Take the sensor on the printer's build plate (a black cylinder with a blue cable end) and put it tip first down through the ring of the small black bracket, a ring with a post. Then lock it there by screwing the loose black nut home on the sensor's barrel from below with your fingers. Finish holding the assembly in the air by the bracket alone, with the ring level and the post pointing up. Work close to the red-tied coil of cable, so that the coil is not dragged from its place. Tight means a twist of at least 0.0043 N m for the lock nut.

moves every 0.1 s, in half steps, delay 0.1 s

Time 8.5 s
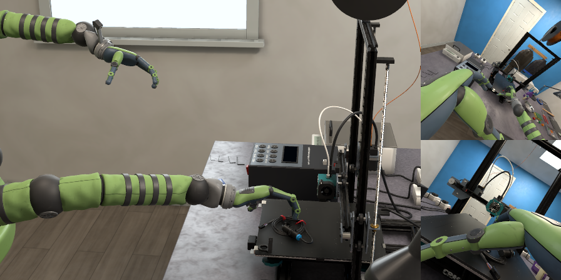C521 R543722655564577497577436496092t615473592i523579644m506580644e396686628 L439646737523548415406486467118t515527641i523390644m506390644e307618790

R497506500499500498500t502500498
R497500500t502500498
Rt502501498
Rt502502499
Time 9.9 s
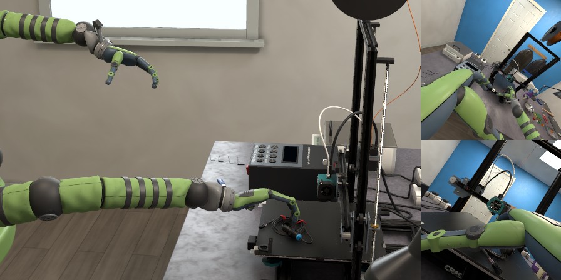C521 R542723655565576497576435497083t623481587i523579644m506580644e396686627 L439646737523548415406486467118t515527641i523390644m506390644e307618790

R499500498t502504499
R499504498t502504500
R499506498t502504499
R497508500t502501498
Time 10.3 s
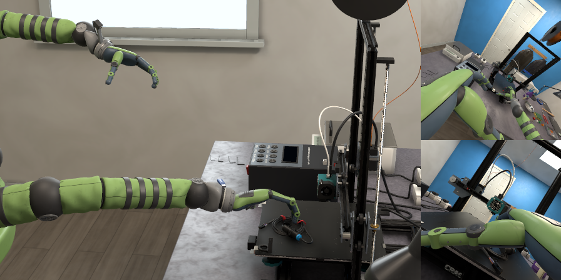C521 R542723655564576497576435497077t626487586i523579644m506580644e396686627 L439646737523548415406486467118t515527641i523390644m506390644e307618790

R497508500t502500498
R497510500t501502498
R499508498t502503499
R499506498t502500498
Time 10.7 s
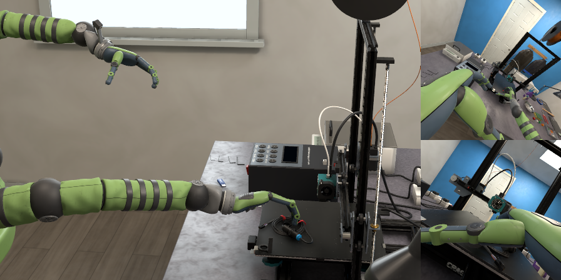C521 R542725655565576497576435497075t628489584i523579644m506580644e396687627 L439646737523548415406486467118t515527641i523390644m506390644e307618790

Rt502500498
R497502500t501501498
R497502500t501502498
R497502500t501500497
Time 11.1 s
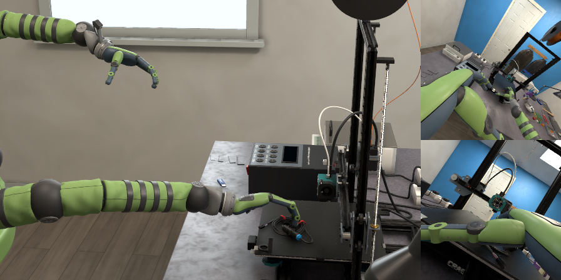C521 R542726656565576497576435497075t629490581i523579644m506580644e396688627 L439646737523548415406486467118t515527641i523390644m506390644e307618790

R497502500t501500498
R499502498t501500498
Rt501500497
R499504498t501500497m500499500
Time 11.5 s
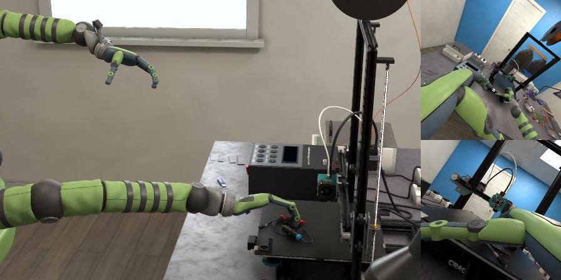C521 R543726656565576497576435497075t631490578i523579644m506580643e396688628 L439646737523548415406486467118t515527641i523390644m506390644e307618790

Rt501500497
R497498500t501500497
Rt501500497
Rt501500497
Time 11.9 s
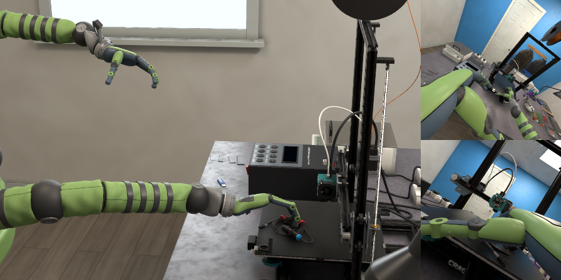C521 R543726656565576497576435497075t632490573i523579644m506580643e396688628 L439646737523548415407486467118t515527641i523390644m506390644e307618790

Rt501500497
Rt501500497
Rt501500497
R496498498t501500497
R492498499t501500497
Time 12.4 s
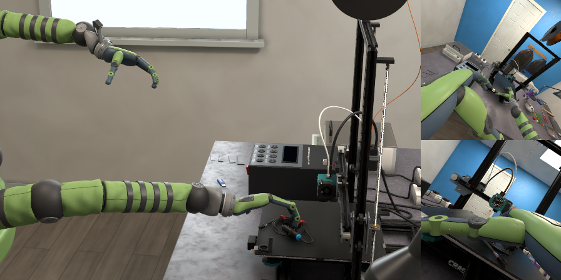C521 R542726656565576497576435497075t634489568i523579644m506580644e396688628 L439646737523548415406486467118t515527641i523390644m506390644e307618790

R489498499t501500497
R486498499
R486498499t501500497
R486498499m500499500
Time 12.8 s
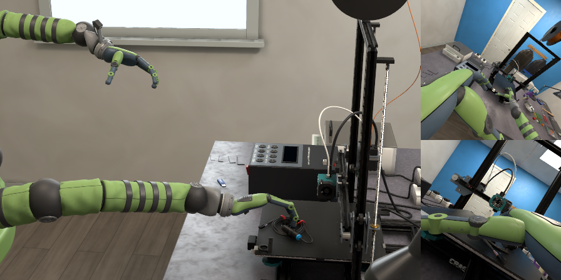C521 R541726656565576497576435497075t635490565i523579644m506580644e396686625 L439646737523548415406486467118t515527641i523390644m506390644e307618790

R486498499t501500497
R486498499t501500497
R486498499
R487498497t501500497
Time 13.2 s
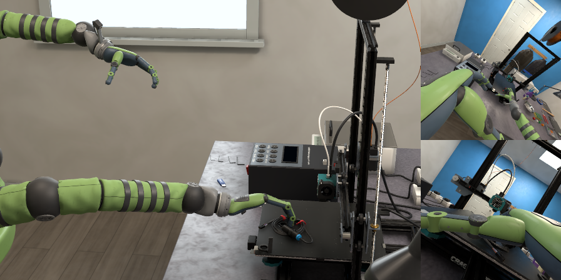C521 R539726656565576497576435497075t636490562i523579644m506580644e395684623 L439646737523548415406486467118t515527641i523390644m506390644e307618790

R487496497
R490494498t501500497
R492492499
R493490501t501500497
